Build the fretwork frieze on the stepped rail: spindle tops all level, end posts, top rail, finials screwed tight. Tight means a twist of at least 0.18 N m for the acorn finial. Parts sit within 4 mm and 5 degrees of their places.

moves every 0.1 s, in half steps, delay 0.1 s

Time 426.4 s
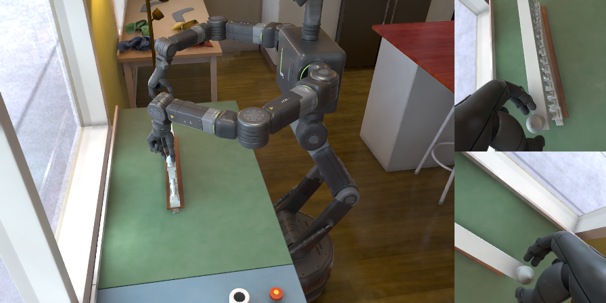C537 R432718641537593508410538481040t515519625i524574626m507574625r490540566l479539559e490662700 L449718533524592470556462427040t515481624i523426625m507426625r490460566l478461559e519664497

R508496491500388500500e492500488 L496496493500388500500
R509498492498390501500 L498496491500388500500e508486491
R509498495498390501500 L501498492500390500500e503486495
R510494497498390501500 L501492492498390501500
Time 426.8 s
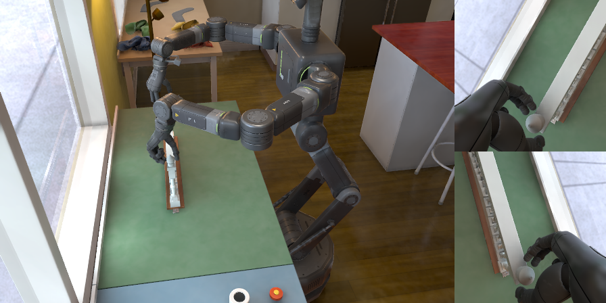C537 R432718640523593530444538426040t515519625i524574626m507574625r490540566l479539559e489663699 L448719532538592493590461481040t515481624i523426625m507426625r490460566l478461559e521664494

R512500498500388500500 L504500492500388500500
R513498500500390500500 L505498493500388500500
R511498501500388500500 L506498492500388500500e492492509
R511498504500390500500 L508498494499390498500e489492512
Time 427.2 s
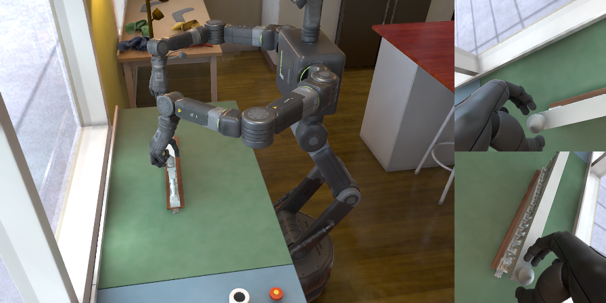C537 R433718640498593537506537407040t515519625i524574626m507574625r490540566l479539559e487665695 L448718531533592519580462546040t515481624i523426625m507426625r490460566l478461559e522661493

R510496505500390500500 L509496495497390500500e484490516
R511504507500390500500 L510502497499390498500
R509494508498388501500t500506500i500495500m500496501 L510494499498390501500t500495500i500504500m500504500
R508496509498390501500i500489500m500490501e492494481 L510496499500390500500t500490500i500509500m500509500
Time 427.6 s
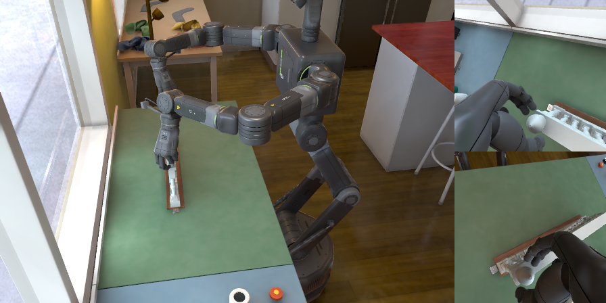C537 R434718640474593527565537434040t515519625i524574626m507574625r490540566l479539559e485666691 L449718531513592536531462587040t515481624i523426625m507426625r490460566l478461559e520660495

R505498509500396500500t500506500i500494500m500493500e493492482 L511500501499396498500t501497500i500501500m499500500
R504498507500414500500t500505500i500494500m500494500e493488485 L508498501500414500500t501493499i500503500m499502500r500500498l501500498
R502500506500440500500t500505500e495494491 L507498502500440500500t500498500i500503500m500503500r500500501l501500500
R503498503500468500500t500504499i499497499m499497499r500500499 L506496500500468500500t500499500r500500501
